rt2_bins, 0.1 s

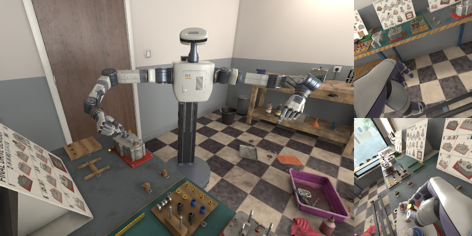R 533 -427 993, 8 86 -50, 100 -10 0, 3, tips 15 33 124, 16 57 125, 7 45 63, -10 43 56, -22 42 51. L 532 380 1024, -19 -24 -95, -77 64 -1, 41, tips 15 -8 124, 15 -85 126, 7 -44 74, -10 -40 66, -22 -39 60. Base. Camera 1264 -223 1379, -91 9 -41, 9 100 1

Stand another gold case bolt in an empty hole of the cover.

0 127 126 127 132 125 133 255 128 128 128 128 128 128 128 128 128 128 128 128 128 128 128 128 128 128 128 128 128 145 128 128 128 128 128 128 128 128 128 128 128 128 128 128 128 128 128 128
